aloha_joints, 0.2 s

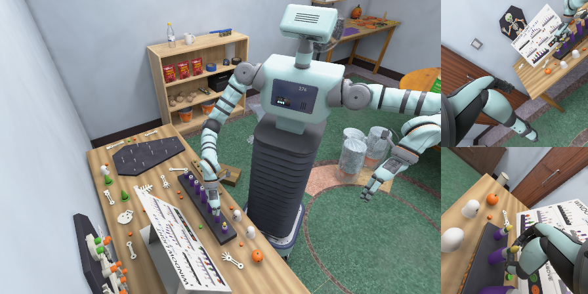R joints 34 25 -28 82 57 -70 16, 547 -132 90, 3 0 -100, 82 57 3, 4, tips 15 25 91, 15 47 92, 5 38 54. L joints 24 98 -11 118 115 -68 29, 420 350 372, 0 0 -100, -91 42 0, 81, tips 13 10 103, 18 -89 104, 3 -90 105. Torso joints 330. Base. Camera 1057 179 957, -67 -37 -65, -47 88 -2
[0.421, 1.715, -0.187, 2.058, 2.012, -1.188, 0.497, 1.00, 0.013, 0.010, 0.103, 0.018, -0.089, 0.104, 0.003, -0.090, 0.105, 0.598, 0.441, -0.496, 1.437, 1.003, -1.221, 0.277, 0.05, 0.015, 0.025, 0.091, 0.015, 0.047, 0.092, 0.005, 0.038, 0.054, 0.330, 0.000, 0.000, 0.000]

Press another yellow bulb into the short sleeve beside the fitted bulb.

[0.422, 1.715, -0.188, 2.058, 2.012, -1.189, 0.498, 1.00, 0.013, 0.010, 0.103, 0.018, -0.089, 0.104, 0.003, -0.090, 0.105, 0.598, 0.440, -0.496, 1.429, 1.003, -1.215, 0.271, 0.08, 0.015, 0.023, 0.091, 0.015, 0.049, 0.092, 0.005, 0.038, 0.054, 0.330, 0.000, 0.000, 0.000]
